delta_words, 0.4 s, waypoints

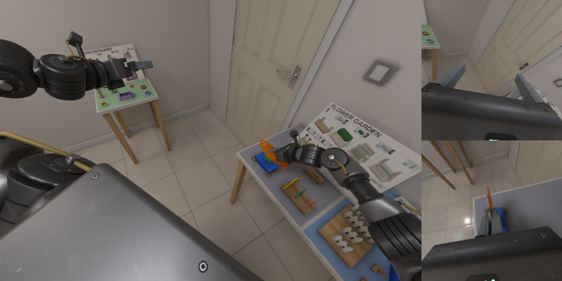R 304 612 477, -36 66 66, 88 0 47, 3. L -248 229 516, 36 29 89, 91 -33 -26, 110. Camera 743, 0 75 66, 100 0 0

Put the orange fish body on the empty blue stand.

R left 3 down 3 near 2 tipaway 0 close 3 L right 0 tipaway 0
